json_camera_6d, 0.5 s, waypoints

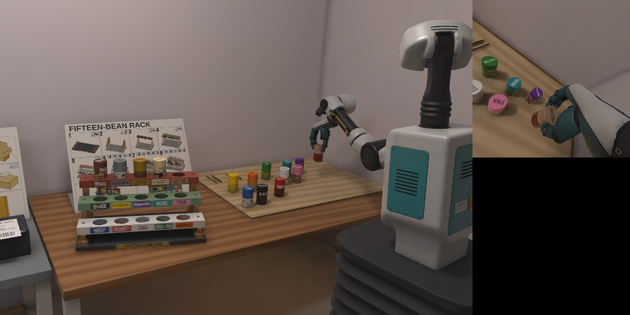R 340 -41 1860, -4 96 28, -48 -27 84, 32, tips 15 21 124, 24 68 125, 7 68 125, -10 40 58, -21 40 52. Base. Camera 612, 4 -96 -28
{"arm": {"position": [0.340, -0.041, 1.860], "rotation": [-0.878, 0.099, -0.467, -0.476, -0.269, 0.838], "gripper": 0.032, "thumb": [0.015, 0.021, 0.124], "index": [0.024, 0.068, 0.125], "middle": [0.007, 0.068, 0.125], "ring": [-0.010, 0.040, 0.058], "little": [-0.021, 0.040, 0.052]}, "base": [0.000, 0.000, 0.000]}

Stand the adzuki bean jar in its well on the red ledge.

{"arm": {"position": [0.277, -0.124, 1.813], "rotation": [-0.833, 0.120, -0.540, -0.552, -0.257, 0.793], "gripper": 0.018, "thumb": [0.016, 0.038, 0.120], "index": [0.023, 0.060, 0.123], "middle": [0.006, 0.059, 0.123], "ring": [-0.010, 0.041, 0.057], "little": [-0.021, 0.041, 0.052]}, "base": [0.000, 0.000, -0.001]}
